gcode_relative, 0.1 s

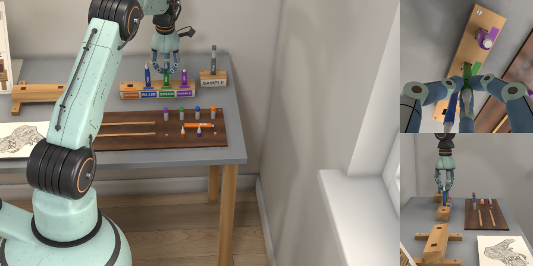R 599 66 907, -1 1 -100, -94 -35 0, 10, tips 0 -13 146, 11 6 146, -11 7 146. Base. Camera -658 -606 2015, 65 29 -70, 41 -91 1

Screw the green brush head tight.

G91 G1 X0.0 Y0.0 Z0.0 A0.0 B0.0 C0.0 S13.9
M100 (thumb) 0.0 -2.2 0.2
M100 (index) 2.3 1.1 0.1
M100 (middle) -2.2 1.1 0.1
